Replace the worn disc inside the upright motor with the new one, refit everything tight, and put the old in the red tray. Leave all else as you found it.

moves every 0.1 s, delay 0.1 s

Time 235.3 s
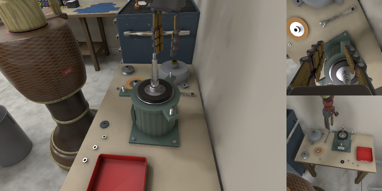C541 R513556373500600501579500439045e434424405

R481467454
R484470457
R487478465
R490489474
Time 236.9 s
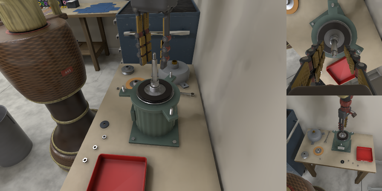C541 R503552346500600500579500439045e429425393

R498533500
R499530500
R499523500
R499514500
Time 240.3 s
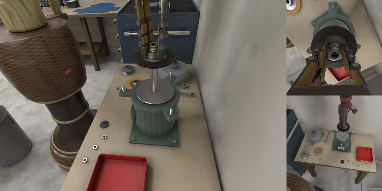C541 R502541346500600500579500439029e424419396

R472485521
R462490528
R456494532
R456500531
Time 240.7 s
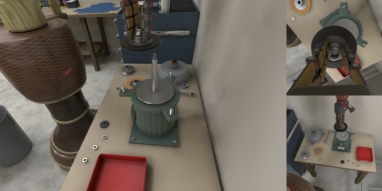C541 R492534354500600500579499439029e414411403

R464513525
R474528518
R483543512
R487551509
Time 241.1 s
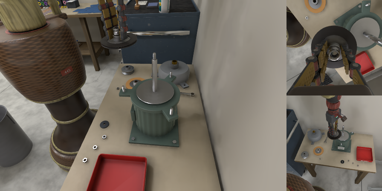C541 R477540365500600500579499439029e406406409

R487555509
R486554509
R485553509
R486553509
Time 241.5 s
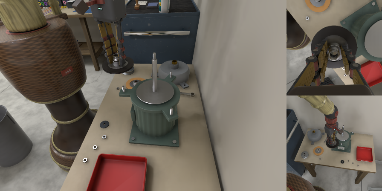C541 R472563369499600500579501439029e413414404

R487554509
R487555508
R487554508
R488553508
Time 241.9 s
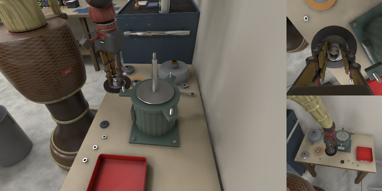C541 R467586373499600500579501439029e423425399

R492546505
R495539503
R497526501
R498514500
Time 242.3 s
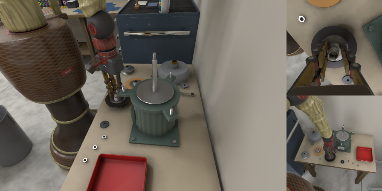C541 R464609375500600500579500439029e433441393

R499504499
hold
hold
R499498500
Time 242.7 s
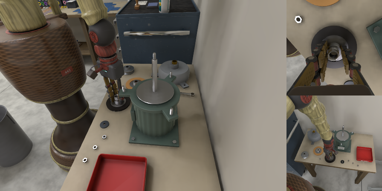C541 R464611375500600500579500439029e434442393

hold
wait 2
R499499500500500500516
hold
hold
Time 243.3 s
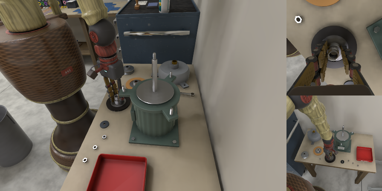C541 R464611375500600500579500439029e434442393

hold
hold
hold
hold
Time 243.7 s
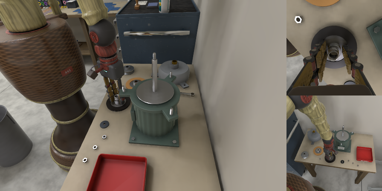C541 R464611375500600500579500439040e434442393

hold
R499498499
hold
hold
hold
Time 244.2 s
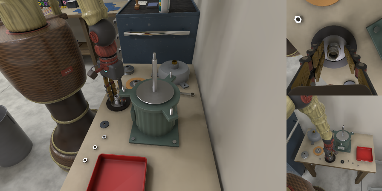C541 R464611375500600500579500439045e434442393

R499491500
R498484500
R499475501
R501473505
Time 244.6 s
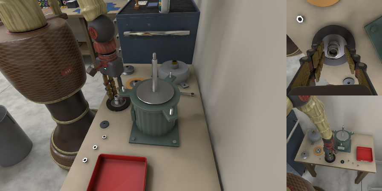C541 R464607375500600500579500439045e432440393

R507479513
R513488523
R519494535
R525495543
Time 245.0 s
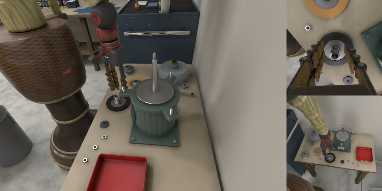C541 R468600382500600500579500439045e431434399

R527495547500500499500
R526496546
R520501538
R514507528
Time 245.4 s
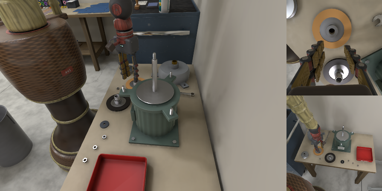C541 R479599401500600499579499439045e436433412

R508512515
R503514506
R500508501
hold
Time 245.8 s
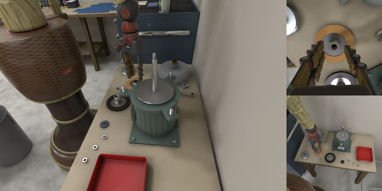C541 R482604407500600500579500439045e441438416

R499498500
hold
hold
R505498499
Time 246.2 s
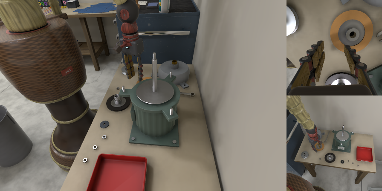C541 R482604407500600500579500439045e441438416

R512497498
R520497498
R523497498
R519498498
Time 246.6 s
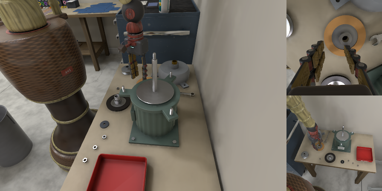C541 R489604406500600500579500439045e443439416

R511499499
R504499500
R500498500
hold
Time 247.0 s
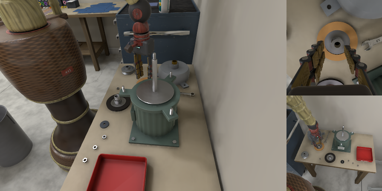C541 R493604406500600500579500439045e445441416

hold
R502498499
R504497499
R505498500
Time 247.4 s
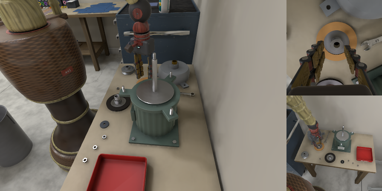C541 R494604406500600500579500439045e445441416

R503499500
R501499500
hold
hold
R499506500
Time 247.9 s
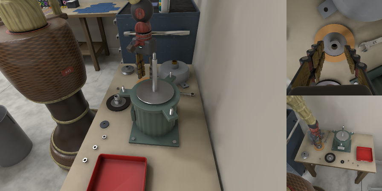C541 R496604406500600500579500439045e446442416

R500513500
R499516500
R500512499
R498506500
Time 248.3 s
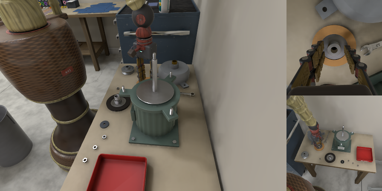C541 R496609406500600500579500439045e448446416

R498501500
hold
R499498500500499500480
hold
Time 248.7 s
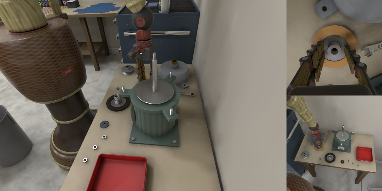C541 R496611406500600500579500439045e449447416

hold
hold
hold
hold
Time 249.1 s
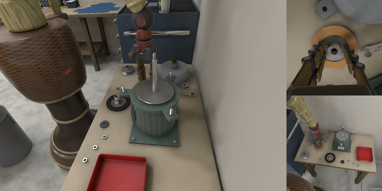C541 R496611406500600500580500440037e449447416

hold
R499498500501500500492
hold
hold
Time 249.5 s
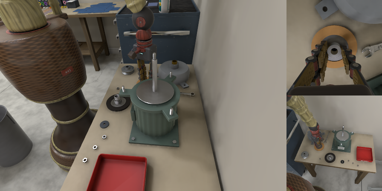C541 R496611406500600500580500440029e449447416

R498498499500500500504
hold
hold
hold
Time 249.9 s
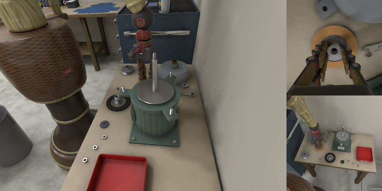C541 R496611406500600500580500440029e449447415

hold
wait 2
R499490499
R500479497
R501466490
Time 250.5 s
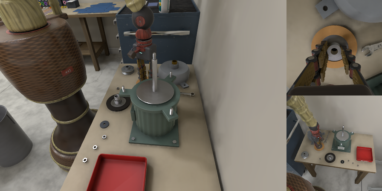C541 R496609405500600500580500439029e449447415

R501457482
R502452476
R502451473
R503450472
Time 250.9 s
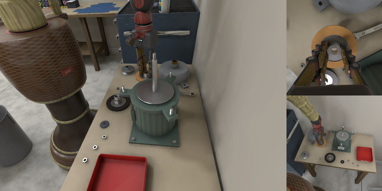C541 R496592398500600501580500440029e441436413

R503449472
R502450473
R502450473
R503450472
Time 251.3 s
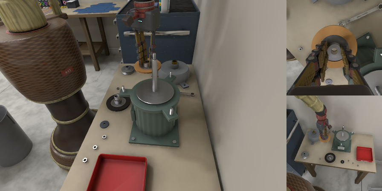C541 R498572386500600501580500439029e432425410

R502450472
R502450472
R502450473
R503451473499500500500
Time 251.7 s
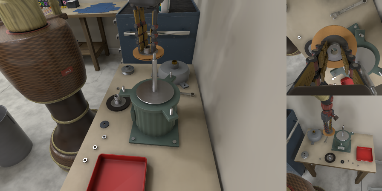C541 R499551375500600501580500440029e424417408

R502455475
R502465478
R501476480
R502488475
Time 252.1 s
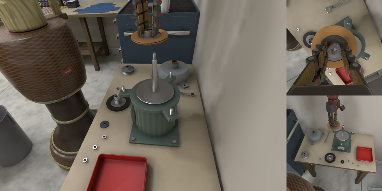C541 R501535365500600500580500440029e419413407

R503497467
R504501462
R503502462
R502506474
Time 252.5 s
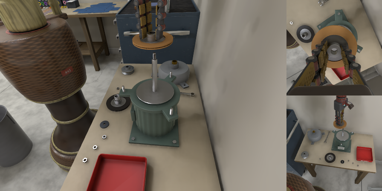C541 R503534351500600501580501439029e421416400

R500509487
R499506496
hold
hold
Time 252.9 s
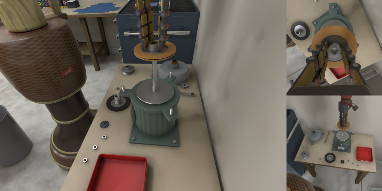C541 R503538346500600500580500440029e424419396

R498504500
R498510500
R498513501
R498511500
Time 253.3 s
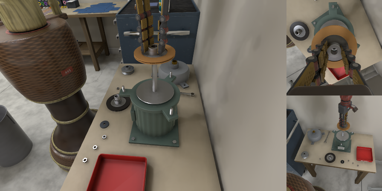C541 R503541346500600500580500439029e424420396

R498508500
R498505500
hold
R499499500
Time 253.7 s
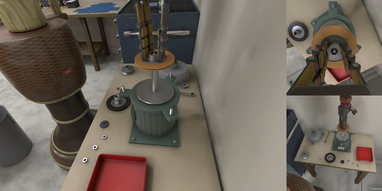C541 R503545346500600500580500439029e426422395

hold
hold
R498506500
R498515500
R498526500
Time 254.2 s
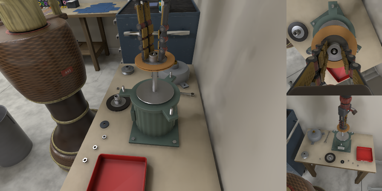C541 R503546346500600500580500439029e426422395

R499532500
R499535500
R499534500
R498529500
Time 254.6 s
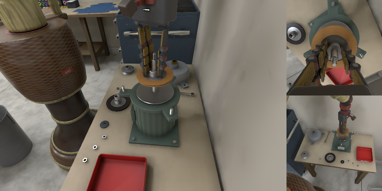C541 R503559346500600500580501439029e430428392

R499524500
R499516500
R499509500
hold
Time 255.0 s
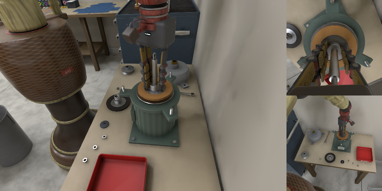C541 R503571346500600500580500439029e434434390

hold
R499501500500500500516
hold
hold
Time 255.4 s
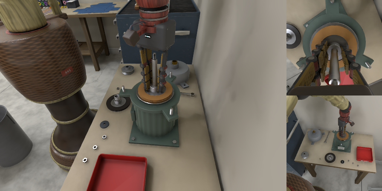C541 R503571346500600500580500439029e434434389

hold
hold
R498499500
hold
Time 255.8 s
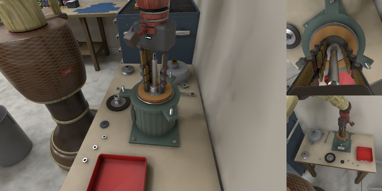C541 R503572346500600500580500439037e435435389

hold
hold
hold
R498490500
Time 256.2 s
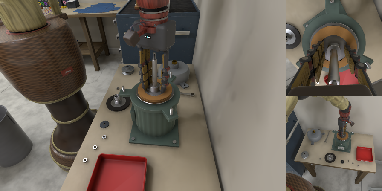C541 R503572346500600500580500439045e434434389

R498480500
R499466500
R498458500
R499453499
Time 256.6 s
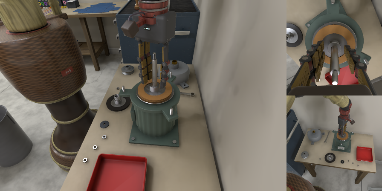C541 R503565346500600500580500439045e432431391

R499453500
R498456500
R497460501500500500493
R489471506
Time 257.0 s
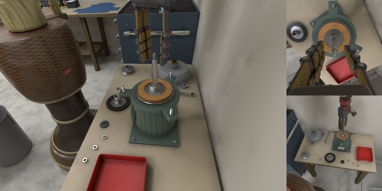C541 R503546346500600500580500439045e426422395

R481482513
R474490518
R471495520
R474505518
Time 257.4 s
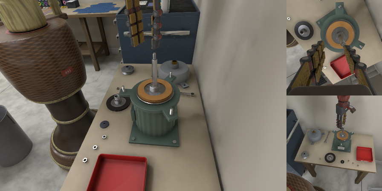C541 R496538351500600499580499439043e419415400

R479517514
R480532513
R478542515
R475549518
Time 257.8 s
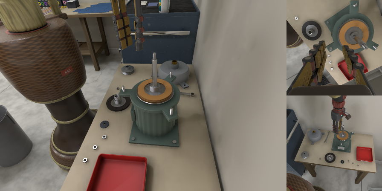C541 R487545357500600500580500439038e415413403

R473550519
R472552520
R472552520
R472553519
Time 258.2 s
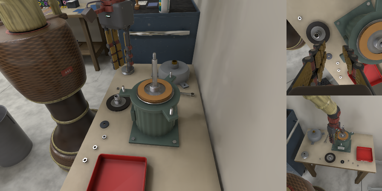C541 R477566365500600500580500439038e417418402

R473552518
R476548516
R481543513
R489532507
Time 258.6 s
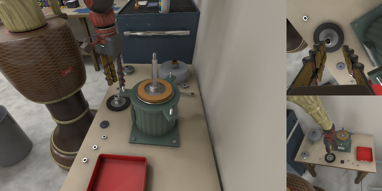C541 R466589373500600500580500440038e423427399

R495522503
R499510500
hold
hold
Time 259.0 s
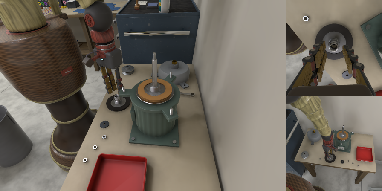C541 R463600375500600500580500440038e428434396

hold
R498506499
R498513499
R498516499
